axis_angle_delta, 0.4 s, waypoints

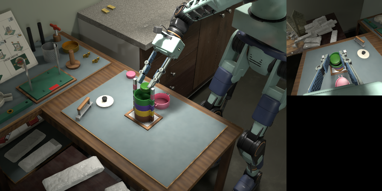R 534 -116 182, 76 13 -63, 16 -99 0, 38. Base. Camera 1164 635 955, -48 -59 -65, -78 63 0

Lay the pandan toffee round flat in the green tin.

position: 0.6 0.1 -1.3; rotation: -0.49 -0.75 -0.44 0.1; gripper: 3.6
base: 0.0 0.0 0.0
